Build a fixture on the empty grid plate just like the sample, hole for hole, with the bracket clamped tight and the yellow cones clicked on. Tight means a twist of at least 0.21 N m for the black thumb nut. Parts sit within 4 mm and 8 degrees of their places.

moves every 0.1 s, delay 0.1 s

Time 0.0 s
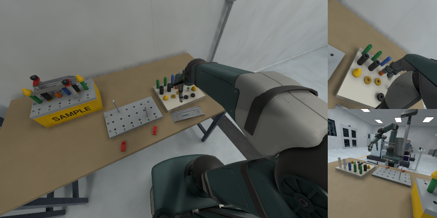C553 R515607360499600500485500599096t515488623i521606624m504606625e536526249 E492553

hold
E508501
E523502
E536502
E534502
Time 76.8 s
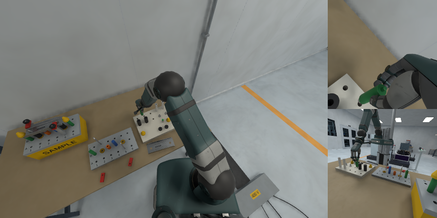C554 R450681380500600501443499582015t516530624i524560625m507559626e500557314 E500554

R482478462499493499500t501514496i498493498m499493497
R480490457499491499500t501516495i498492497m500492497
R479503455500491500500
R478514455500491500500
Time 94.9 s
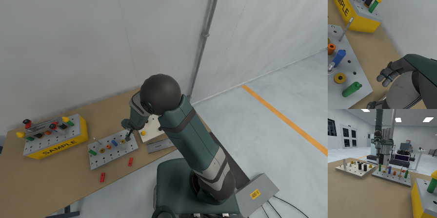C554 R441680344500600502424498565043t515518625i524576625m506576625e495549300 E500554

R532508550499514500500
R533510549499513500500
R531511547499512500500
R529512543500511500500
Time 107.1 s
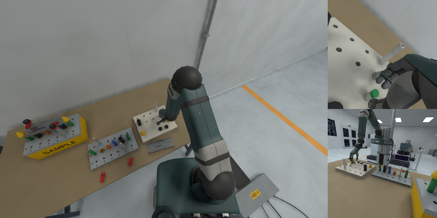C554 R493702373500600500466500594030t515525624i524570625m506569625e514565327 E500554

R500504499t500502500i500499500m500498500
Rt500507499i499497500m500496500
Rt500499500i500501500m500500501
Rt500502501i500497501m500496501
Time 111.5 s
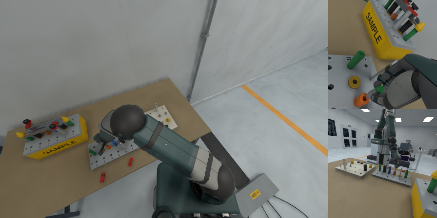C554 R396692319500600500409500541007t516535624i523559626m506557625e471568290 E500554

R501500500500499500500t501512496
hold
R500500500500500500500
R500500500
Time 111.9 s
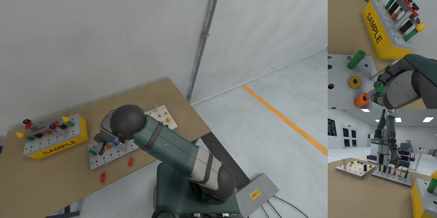C554 R396692319500600500409500541007t516536624i523559626m506557625e471568290 E500554

R502501499501500501500
R503503499501500502500
R502503499501500502500
R501503500
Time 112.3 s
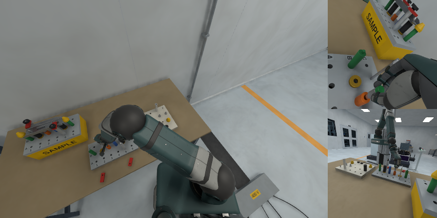C554 R396693319498600501409498541007t516536624i523559626m506557625e471569290 E500554

R500503500
R500503500
R500504500
R500505500
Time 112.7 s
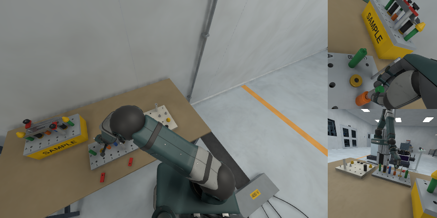C554 R396695319498600501409497541007t516536624i523559626m506557625e470570290 E500554

R500505500
R500505500
R500505500
R501506500
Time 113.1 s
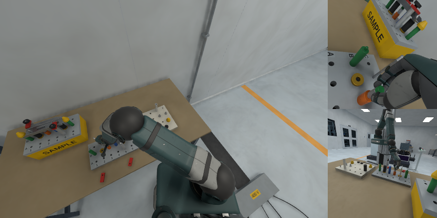C554 R396697319498600501409497541007t516536624i523559626m506557625e469571291 E500554

hold
hold
R500501500t500513495i499491497m500494497
Rt500512496i499492497
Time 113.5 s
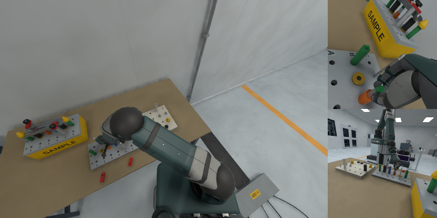C554 R396698319497600501409497541007t516536624i524559626m506557625e469572291 E500554

Rm500495498
Rt500505499i499497499m500498499
Rt500499500i499501500m500501500
Rt500497500i500503500m500503500
Rt500496500i500505500m500505500
Rt500486500i500513500m500514500
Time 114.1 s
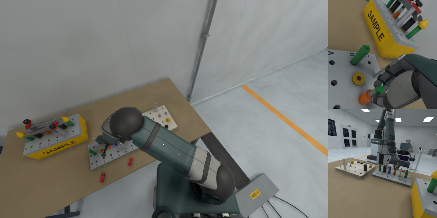C554 R396698319498600501409497541012t515533624i524561625m506559625e469572291 E500554

Rt500486500i500515500m500517500
Ri500511500m500512500
Ri500504500
hold
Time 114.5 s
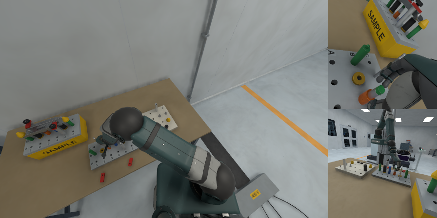C554 R396698319498600501409497541042t515519624i524576626m506575625e469572291 E500554

hold
R501491500
R503481502
R510476509500502500500
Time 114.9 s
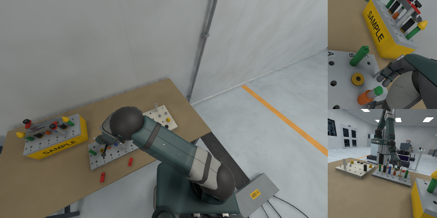C554 R397695320498600502409497541042t515518624i524575626m506576625e471569290 E500554

R519478518500505500500
R529485527499507499500
R536491534499509499500
R540494538500510499500
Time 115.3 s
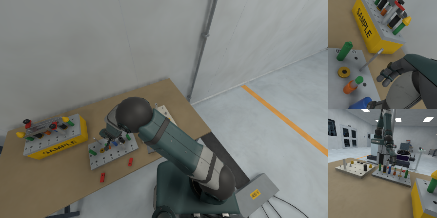C554 R408688330498600501413498550042t515518624i524575626m506576625e478562294 E500554

R541495539500510499500
R542496540500511499500
R542498540499511499500
R542499540500511499500
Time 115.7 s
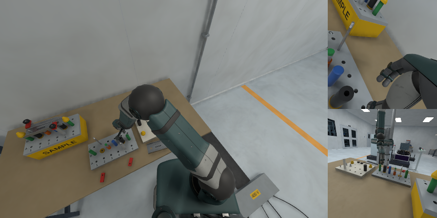C554 R425686346499600501422499563042t515518624i524575626m506576625e486558302 E500554

R542500540500511499500
R540501538500511499500
R538503536500510499500
R529506528500508500500
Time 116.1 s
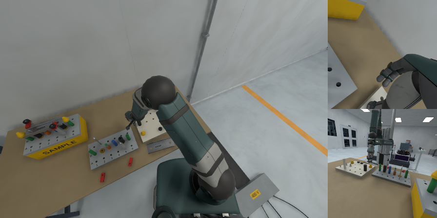C554 R441686361500600500433500574042t515518624i524575626m506576625e493558309 E500554

R519509518500505500500
R511508510
R506506505500501500500
hold
